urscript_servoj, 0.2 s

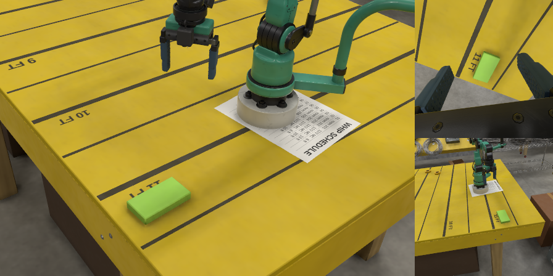R joints 34 -6 87 0 90 -27, 229 -155 232, 0 0 -100, 13 99 0, 76. Camera 1029 -29 696, -79 -9 -61, -14 99 4
servoj([0.5938, -0.1129, 1.5269, -0.0028, 1.5722, -0.4679])
rq_move(0)

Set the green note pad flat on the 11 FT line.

servoj([0.5547, 0.0748, 1.6706, -0.0025, 1.5726, -0.3153])
